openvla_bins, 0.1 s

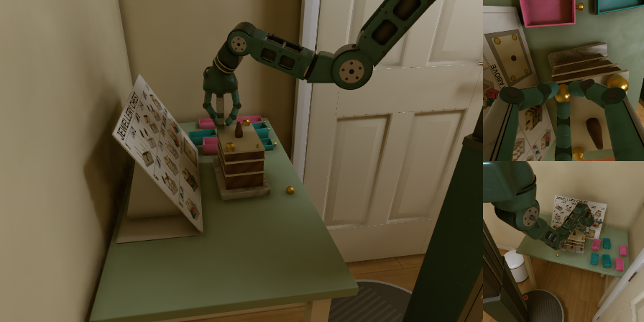R -55 -110 973, 1 87 49, 86 24 -45, 15, tips 0 -16 152, 14 8 152, -14 8 151. Base. Camera 1331, -1 -87 -49

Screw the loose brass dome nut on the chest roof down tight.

128 128 128 128 142 136 0 128 128 128 128 128 128 128 128 128 128 128 128
